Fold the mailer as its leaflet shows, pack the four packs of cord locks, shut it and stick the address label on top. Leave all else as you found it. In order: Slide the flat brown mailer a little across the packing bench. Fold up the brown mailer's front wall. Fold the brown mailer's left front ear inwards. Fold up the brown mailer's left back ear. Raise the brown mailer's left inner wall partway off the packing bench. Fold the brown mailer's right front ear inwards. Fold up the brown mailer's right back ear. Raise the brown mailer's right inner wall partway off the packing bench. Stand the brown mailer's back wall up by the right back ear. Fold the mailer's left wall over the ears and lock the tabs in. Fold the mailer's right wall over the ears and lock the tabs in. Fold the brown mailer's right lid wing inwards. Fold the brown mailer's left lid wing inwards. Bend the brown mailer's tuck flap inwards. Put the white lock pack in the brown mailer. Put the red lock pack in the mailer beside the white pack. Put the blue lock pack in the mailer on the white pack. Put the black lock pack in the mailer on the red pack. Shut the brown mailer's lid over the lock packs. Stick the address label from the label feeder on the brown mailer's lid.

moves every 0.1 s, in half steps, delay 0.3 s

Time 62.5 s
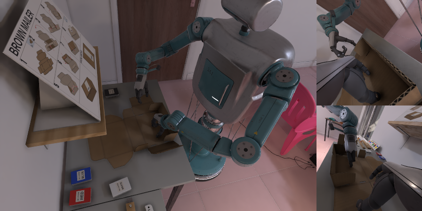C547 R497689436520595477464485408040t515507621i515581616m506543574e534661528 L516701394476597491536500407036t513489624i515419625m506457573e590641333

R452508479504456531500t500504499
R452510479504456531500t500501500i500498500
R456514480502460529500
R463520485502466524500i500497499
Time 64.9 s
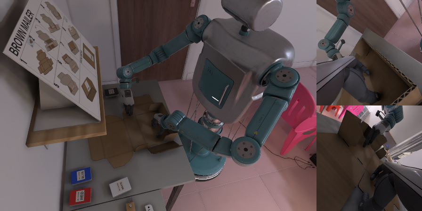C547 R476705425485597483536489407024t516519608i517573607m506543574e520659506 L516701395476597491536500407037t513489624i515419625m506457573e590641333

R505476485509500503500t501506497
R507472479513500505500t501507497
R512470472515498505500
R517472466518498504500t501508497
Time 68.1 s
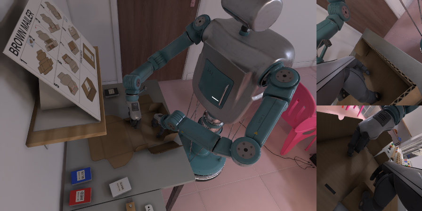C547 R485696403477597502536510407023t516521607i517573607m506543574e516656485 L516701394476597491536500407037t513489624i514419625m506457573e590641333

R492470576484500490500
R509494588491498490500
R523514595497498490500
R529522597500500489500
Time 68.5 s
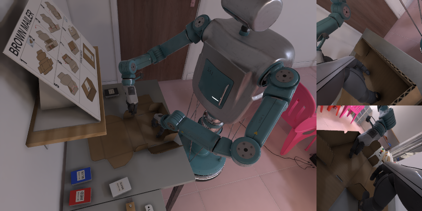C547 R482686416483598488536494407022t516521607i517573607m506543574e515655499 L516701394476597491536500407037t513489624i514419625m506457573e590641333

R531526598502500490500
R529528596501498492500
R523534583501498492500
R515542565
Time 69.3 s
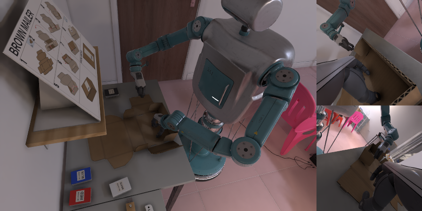C547 R492696452494599485536488408022t516521607i517573607m506543574e529653533 L516701394476597491536500407037t513489624i514419625m506457573e590641333

hold
hold
R498512493
R500522489
R500518487
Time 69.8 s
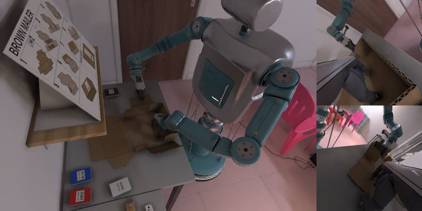C547 R492703454495599485536488408022t516521607i517573607m506543574e531655533 L516701394476597491536500407037t513489624i514419625m506457573e590641333

R502508488
R504504484
R504504482t501500500
R505502485
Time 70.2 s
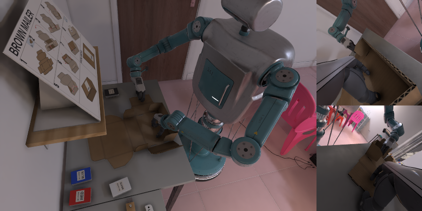C547 R492705453495599485536488408022t516521606i517573607m506543574e531656532 L516701394476597491536500407037t513489624i514419625m506457573e590641333

R504498489t500503499
R504492489
R504484489t500505498
R504478489t500506497
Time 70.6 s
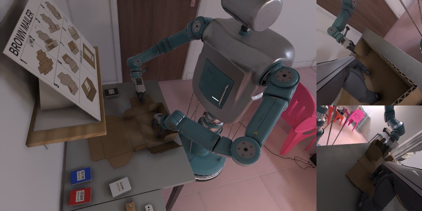C547 R492705452494599486536489407025t517518607i517573607m506543574e531656531 L516701395476597491536500407037t513490624i515419625m506457573e590641333

R505474487t500507497
R505472485
R507470481t500508496
R508472477
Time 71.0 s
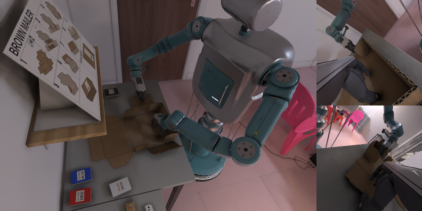C547 R493702451494599486536489407026t517517608i517573607m506543574e530656532 L516701394476597491536500407037t513490624i515419625m506457573e590641333

R509478476t501508497
R503498491
R497520509
R493534521
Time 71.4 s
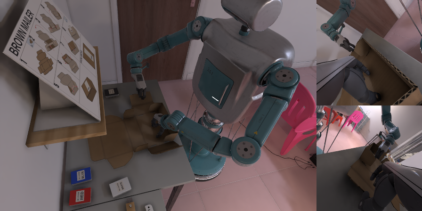C547 R493696449494599486536489407022t517521605i517573607m506543574e528654532 L516701394476597491536500407037t513490624i515420625m506457573e590641333

R492538523t500503500
R493540514497500497500t500502501
R496538505492500497500
R500526494494500498500t500497502
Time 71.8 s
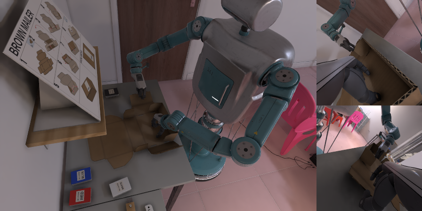C547 R493697451495599485536488408020t517524604i517573607m506543574e529654532 L516701394476597491536500407037t513490624i515419625m506457573e590641333

R503510486t500496502
R503492486t500496501
R502478488502500501500t500497501
R502466488508500503500t500499500
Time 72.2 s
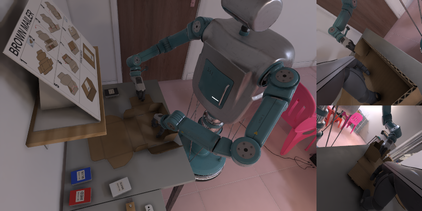C547 R493704452496598482536484408019t517525605i517573607m506543574e531656532 L516701394476597491536500407037t513490624i514419625m506457573e590641333

R504456482511500504500
R507448475515500505500
R510446467517500506500
R515444459521500507500
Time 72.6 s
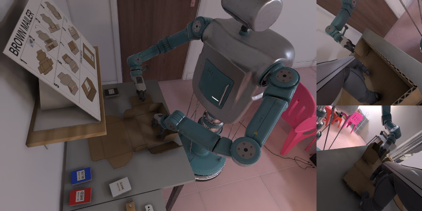C547 R493700450495599484536487408023t517521607i517573607m506543574e530656531 L516701394476597491536500407037t513490624i515419625m506457573e590641333

R518444451523500508500
R519448441524500509500
R521456435524500509500
R525466430523500508500
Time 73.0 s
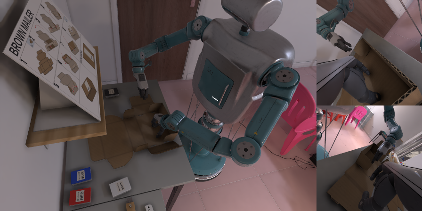C547 R496688444490599497537501407022t517521606i517573607m506543574e523653527 L516701394476597491536500407037t513490624i515419625m506457573e590641333

R526476427523500508500
R528488423524500509500
R526496427523500508500
R517500453513500505500
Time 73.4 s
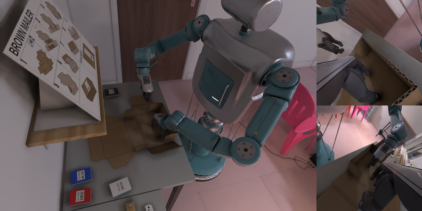C547 R501679431483598514536519409022t517521606i517573607m506543574e514652509 L516701394476597491536500407037t513490624i515419625m506457573e590641333

hold
hold
hold
R482494538489500496500
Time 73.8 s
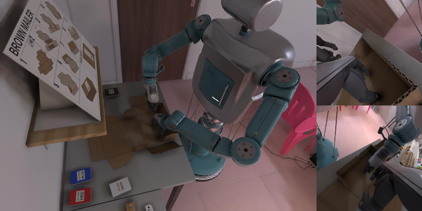C547 R506676418478593529534535413022t517521606i517573607m506543574e510650489 L516701394476597491536500407037t513490624i515419625m506457573e590641333

R466490577478500490500e511510604
R460504594472500488500e527512627
R462526586471500487500
R465546581470500489500
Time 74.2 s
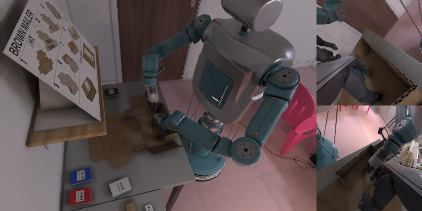C547 R505676420479594526534532412022t517521606i517573607m506543574e510650493 L516701394476597491536500407037t513490624i515419625m506457573e590641333

R465558579470500489500
R468564576472500488500
R472564566474500489500
R479560546481500493500
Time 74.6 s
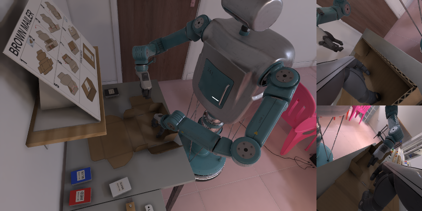C547 R498680439487599505536509407022t517521606i517573607m506543574e518652519 L516701394476597491536500407038t513490624i514419625m506457573e590641333

R487556523
R493554508498500499500
R497550503
R497532501
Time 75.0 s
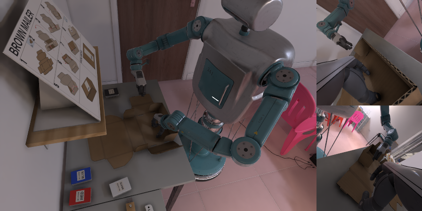C547 R493693452495599486536489407022t517521606i517573607m506543574e528652534 L516701394476597491536500407038t513490624i514419625m506457573e590641333

hold
hold
hold
hold
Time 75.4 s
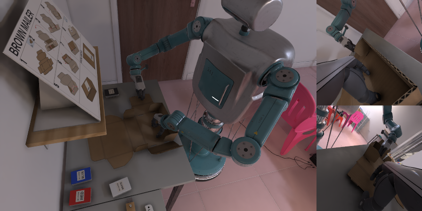C547 R492702453495599485536488408022t517521606i517573607m506543574e531655533 L516701394476597491536500407038t513490624i514419625m506457573e590641333

R499514497
R502524494
R503518491
R502506490
R503504486
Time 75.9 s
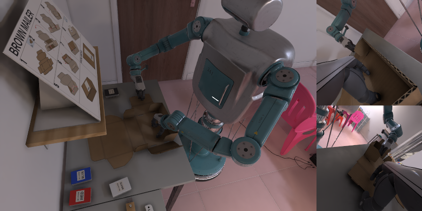C547 R492703453495599485536488408022t517521606i517573607m506543574e531655532 L516701394476597491536500407038t513490624i514419625m506457573e590641333

R504502482
R505500485
R504498489
R503492491t499503499
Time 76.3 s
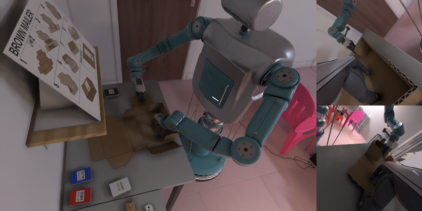C547 R493705452495599485536488407023t517520606i517573607m506543574e531657531 L516701394476597491536500407038t513490624i514419625m506457573e590641333

R502484490t499504499
R502478488
R502476488t500505498
R503474486
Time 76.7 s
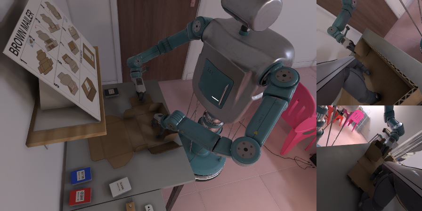C547 R493704451495599486536488407025t517518607i517573607m506543574e531656531 L516701395476597491536500407038t513491624i515419625m506457573e590641333

R504472482t500506498
R507472479
R507478481
R499496496t500505500
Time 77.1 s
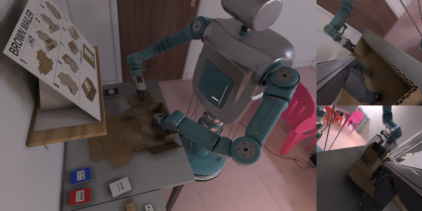C547 R493699450495599485536488407024t517519606i517573607m506543574e530655532 L516701394476597491536500407038t513491624i515419625m506457573e590641333

R493514512
R490528522
R489534524t500503500
R490538516496500499500
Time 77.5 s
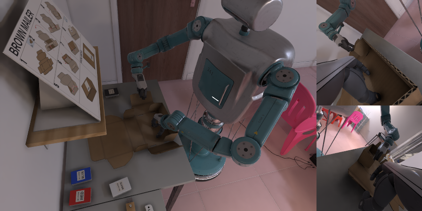C547 R494695448495599485536488407022t516521605i517573607m506543574e528654531 L516701394476597491536500407038t513490624i514419625m506457573e590641333

R494536506492500497500t500501500
R499526496t500499500
R503512486t500498500
R504496484
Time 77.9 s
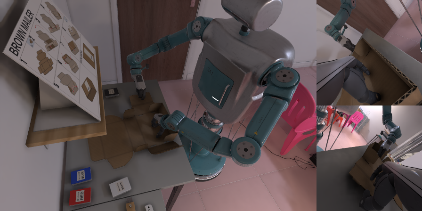C547 R492701452495599484536487408019t516525606i517573607m506543574e531655533 L516701394476597491536500407038t513490624i514419625m506457573e590641333

R504478482502500501500t500500501
R507464479506500502500t500501500
R509454476510500502500
R512448468514500503500t500504498
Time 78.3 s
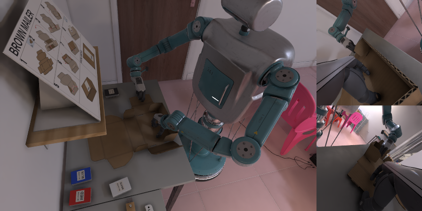C547 R493704452496598482536485408023t517521607i517573607m506543574e531657532 L516701394476597491536500407038t513491624i515419625m506457573e590641333

R514446462519500507500t500504498
R516444455523500508500t500504498
R520442445523500508500
R522446438524500509500t500504499
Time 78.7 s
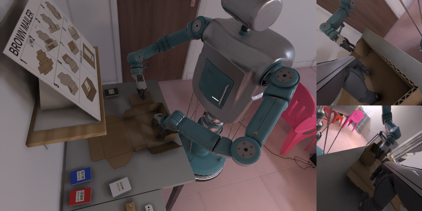C547 R494695448494599489536492407024t517519607i517573607m506543574e527654531 L516701394476597491536500407038t513491624i515419625m506457573e590641333

R524454432524500509500
R526464429524500509500
R527474425524500511500
R528486423524500511500
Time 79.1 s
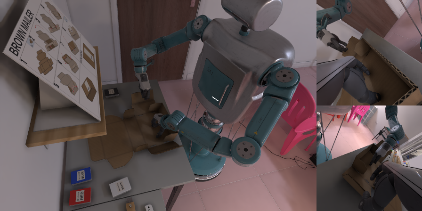C547 R498683438487599505536510407022t516521606i517573607m506543574e518652519 L516701394476597491536500407038t513490624i514419625m506457573e590641333

R526496427523500508500
R515500452513500505500t501501500
R504500482
Rt501500501
